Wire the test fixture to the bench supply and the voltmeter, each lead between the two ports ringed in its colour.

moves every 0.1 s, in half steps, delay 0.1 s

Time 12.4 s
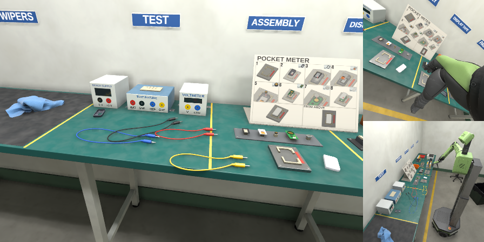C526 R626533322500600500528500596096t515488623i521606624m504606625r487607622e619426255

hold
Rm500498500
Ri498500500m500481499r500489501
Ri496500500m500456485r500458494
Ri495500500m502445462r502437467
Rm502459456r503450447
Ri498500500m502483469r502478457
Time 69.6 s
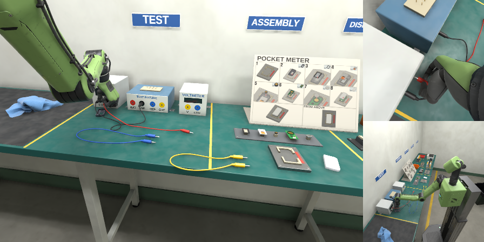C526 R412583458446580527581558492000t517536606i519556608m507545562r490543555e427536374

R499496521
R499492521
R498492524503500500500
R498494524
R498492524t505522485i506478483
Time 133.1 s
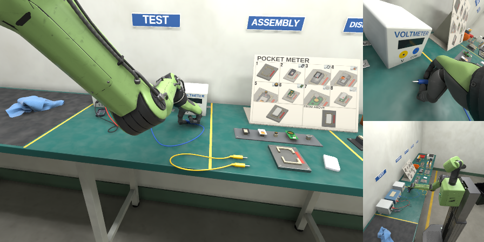C526 R509592429494598518595500531008t518530606i518564608m506544574r490540566e477537339

Rt500501500i500495500
Rt500502500i501495500
Rt500503500i501495500
Ri500499500
Rt501508495i501492495m500500498r500500498
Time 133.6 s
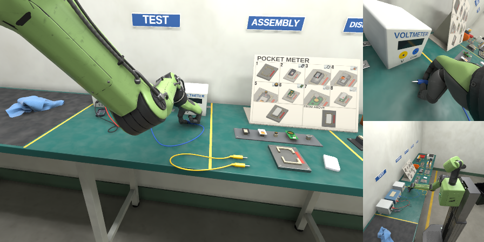C526 R509591430494598518595500531003t517532607i519558608m506544574r490540566e478537339

Rt502517490i503484489m500500497r500500497
Rt503522485i505479484m500500497
Rt502520487m500500497r500500497
Rt502522486i505478484m500500497r500500497
Rm500500497
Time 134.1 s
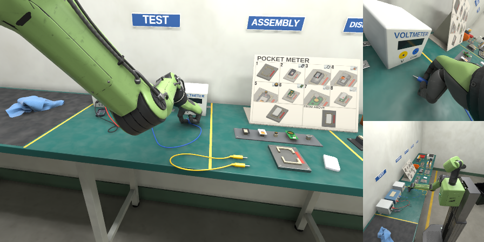C526 R509592430494598518595500531000t519536605i519556607m507544570r490541562e478537339

Rm500500497r500500497
Rm500500497
hold
Rt501521485m500500497r500501497
hold
R500496500
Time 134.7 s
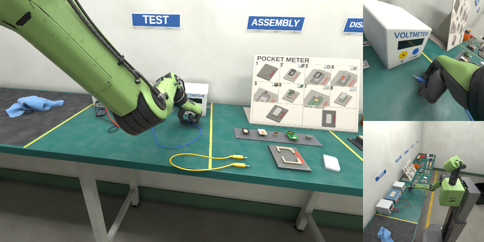C526 R509591430494598518595500531000t519536606i519556608m507544565r490541558e478537339

R500490500i505478483m500501498r500501499
R501478501501504499500
R504468501500508500500
R511460500501518501500
R517460500502530504500
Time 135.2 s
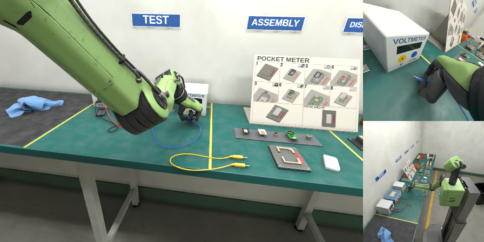C526 R510587430495598519596500527000t520537606i519556608m507545563r490542556e479536340

R524470498500540508500
R525484499500544511500
R523498502499540513500
R516506507499530510500
R509508508499518507500
